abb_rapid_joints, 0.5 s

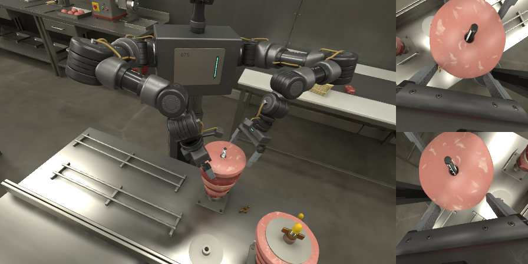R joints 111 20 -113 97 -48 27 -106, 529 -48 264, -10 40 -91, 98 20 -2, 107. L joints 106 31 -100 115 -59 8 -81, 497 94 263, 9 -40 -91, -98 -20 -1, 107. Torso joints 855. Base. Camera 1001 -220 841, -72 21 -66, 20 98 9
T_ROB_R: MoveAbsJ [110.9,19.7,-112.6,96.9,-48.0,27.2,-105.8], vmax, fine, tool0;
T_ROB_R: g_MoveTo 107.4;
T_ROB_L: MoveAbsJ [105.5,31.5,-99.9,115.4,-58.6,7.6,-80.8], vmax, fine, tool0;
T_ROB_L: g_MoveTo 107.2;
Set_torso [854.7];
Set_base [0.0,0.0,0.0];

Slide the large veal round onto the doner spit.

T_ROB_R: MoveAbsJ [107.2,19.6,-112.9,97.4,-45.5,23.6,-106.8], vmax, fine, tool0;
T_ROB_R: g_MoveTo 105.5;
T_ROB_L: MoveAbsJ [101.3,31.5,-100.5,115.1,-55.7,3.6,-82.7], vmax, fine, tool0;
T_ROB_L: g_MoveTo 110.0;
